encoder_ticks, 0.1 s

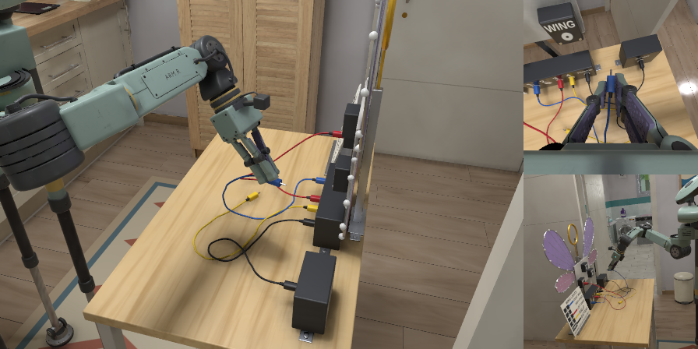R joints 32 109 -79 123 77 -92 -84, 688 203 204, 58 -4 -81, -5 -100 0, 13. Torso joints 616. Base. Camera 1003 -451 675, -37 74 -55, 89 45 1
2413,3291,1151,3451,2919,997,1088,13,616,0,0,2048

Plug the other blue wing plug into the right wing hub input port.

2384,3263,1142,3391,2891,1066,951,0,616,0,0,2048
